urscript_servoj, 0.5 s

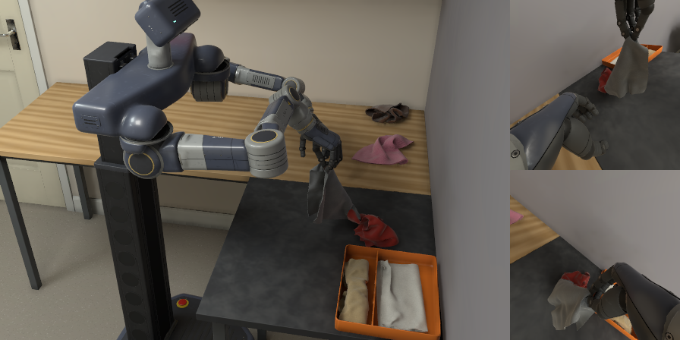R joints -5 98 -92 88 58 -85 87, 468 126 242, 5 1 -100, 99 14 5, 0, tips 16 40 123, 20 54 125, 4 54 124, -13 49 122, -28 51 109. L joints 103 76 -98 109 101 -51 -11, 388 322 142, -5 -33 -94, -97 26 -4, 50, tips 15 -14 125, 21 -79 125, 4 -79 125, -13 -80 122, -28 -82 109. Torso joints 570. Base. Camera 689 -1295 1129, -25 81 -54, 96 29 -1
servoj([-0.0792, 1.7139, -1.5983, 1.5378, 1.0183, -1.4892, 1.5099]) # right
rq_move(255) # right
set_thumb([0.016, 0.040, 0.123]) # right
set_index([0.020, 0.054, 0.125]) # right
set_middle([0.004, 0.054, 0.124]) # right
set_ring([-0.013, 0.049, 0.122]) # right
set_little([-0.028, 0.051, 0.109]) # right
servoj([1.7951, 1.3276, -1.7184, 1.8984, 1.7560, -0.8880, -0.1993]) # left
rq_move(122) # left
set_thumb([0.015, -0.014, 0.125]) # left
set_index([0.021, -0.079, 0.125]) # left
set_middle([0.004, -0.079, 0.125]) # left
set_ring([-0.013, -0.080, 0.122]) # left
set_little([-0.028, -0.082, 0.109]) # left
set_torso([0.570])
set_base([0.000, 0.000, 0.0000])

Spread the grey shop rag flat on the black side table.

servoj([-0.0671, 1.6866, -1.6231, 1.5500, 0.9829, -1.5083, 1.5766]) # right
set_thumb([0.017, 0.055, 0.117]) # right
set_index([0.020, 0.044, 0.121]) # right
set_middle([0.005, 0.050, 0.122]) # right
set_little([-0.028, 0.052, 0.109]) # right
servoj([1.7932, 1.3274, -1.7213, 1.9038, 1.7494, -0.8838, -0.1906]) # left
set_middle([0.004, -0.078, 0.125]) # left
set_ring([-0.012, -0.080, 0.122]) # left
set_base([0.000, 0.000, 0.0001])
